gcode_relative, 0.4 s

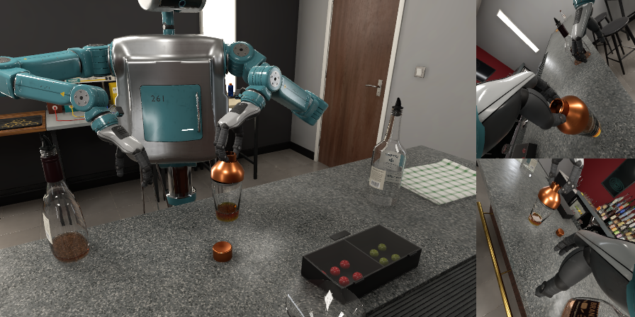R 424 -82 131, 0 0 -100, 59 80 0, 85, tips 15 -3 125, 21 97 126, 4 96 126. L 442 164 188, 10 -11 -99, -70 70 -14, 29, tips 10 -25 124, 18 -68 125, 4 -68 126. Base. Camera 1238 104 496, -92 10 -37, 11 99 0

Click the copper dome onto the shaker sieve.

T2 G91 G1 X4.8 Y-3.5 Z-5.7 A3.1 B2.6 C0.0 S13.3
